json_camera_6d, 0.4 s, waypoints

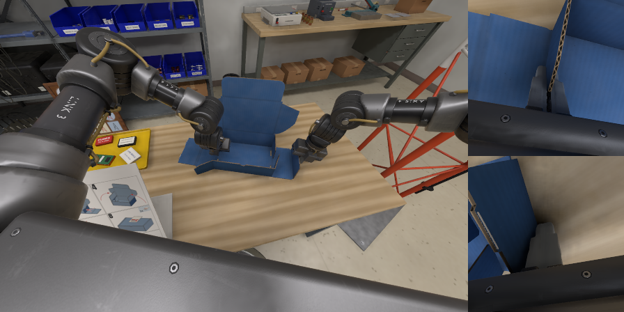R 261 30 658, -18 56 81, 97 24 6, 0. L -64 -33 694, 7 14 99, 99 12 -8, 2. Base. Head 10 54. Camera 560, 0 -60 -80
{"right": {"position": [0.261, 0.030, 0.658], "rotation": [0.162, -0.793, 0.587, 0.970, 0.239, 0.055], "gripper": 0.000}, "left": {"position": [-0.064, -0.033, 0.694], "rotation": [0.127, -0.983, 0.135, 0.990, 0.116, -0.083], "gripper": 0.002}, "base": [0.000, 0.000, 0.000], "head": [0.175, 0.934]}

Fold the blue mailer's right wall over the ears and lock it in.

{"right": {"position": [0.257, 0.021, 0.648], "rotation": [0.161, -0.790, 0.592, 0.965, 0.253, 0.075], "gripper": 0.000}, "left": {"position": [-0.063, -0.029, 0.698], "rotation": [0.136, -0.978, 0.161, 0.988, 0.122, -0.094], "gripper": 0.000}, "base": [0.000, 0.000, 0.000], "head": [0.174, 0.934]}
